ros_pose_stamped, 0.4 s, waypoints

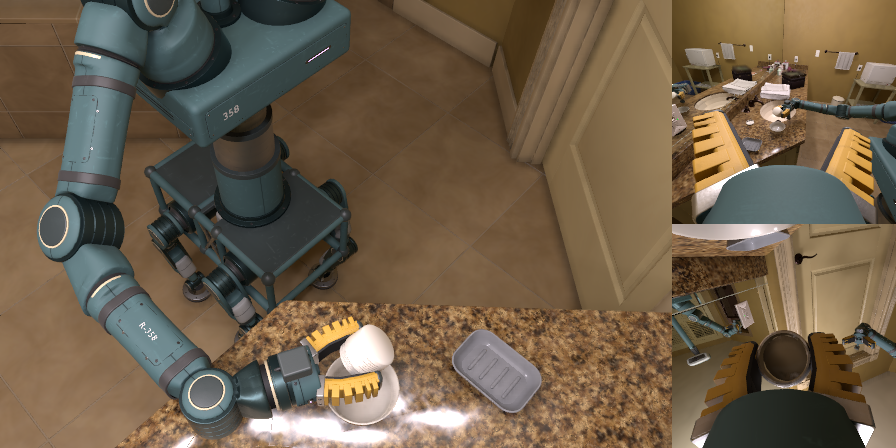R 655 -299 153, 47 88 3, -88 47 1, 49. L 542 193 469, 18 -98 -7, -98 -18 -11, 87. Camera 834 -550 890, -39 42 -82, 72 70 2
right_pose: {position: {x: 0.6554, y: -0.2986, z: 0.1530}, orientation: {x: -0.356, y: 0.597, z: 0.373, w: 0.614}}
right_gripper: {position: 0.0494}
left_pose: {position: {x: 0.5420, y: 0.1929, z: 0.4695}, orientation: {x: 0.538, y: -0.497, z: 0.547, w: 0.406}}
left_gripper: {position: 0.0870}

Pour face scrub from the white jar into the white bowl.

right_pose: {position: {x: 0.6547, y: -0.2972, z: 0.3724}, orientation: {x: -0.365, y: 0.600, z: 0.369, w: 0.609}}
right_gripper: {position: 0.0405}
left_pose: {position: {x: 0.5401, y: 0.1953, z: 0.4702}, orientation: {x: 0.537, y: -0.496, z: 0.548, w: 0.406}}
